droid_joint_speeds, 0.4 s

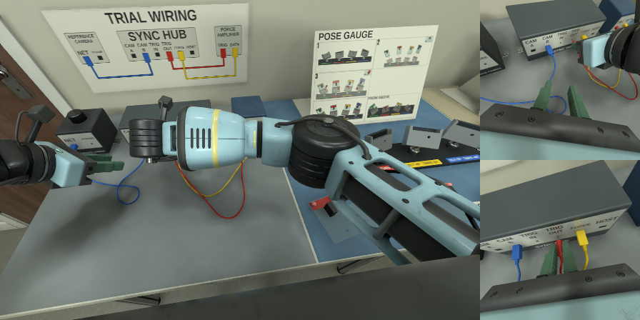R joints 105 -9 -91 69 -145 79 84, 618 125 59, 70 0 -71, 0 -100 0, 12. L joints 92 72 -68 127 -111 53 22, 505 251 113, 55 -39 -73, -58 -81 0, 32. Torso joints 410. Base. Head -8 50. Camera 187 -10 461, 63 -9 -77, -14 -99 0

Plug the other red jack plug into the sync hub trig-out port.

[0.00, -0.01, 0.01, -0.05, 0.01, -0.03, -0.03, 1.00, 0.00, 0.00, 0.00, 0.00, 0.00, 0.00, 0.00, 0.71, 0.000, 0.000, 0.000, 0.000, 0.00, 0.00]
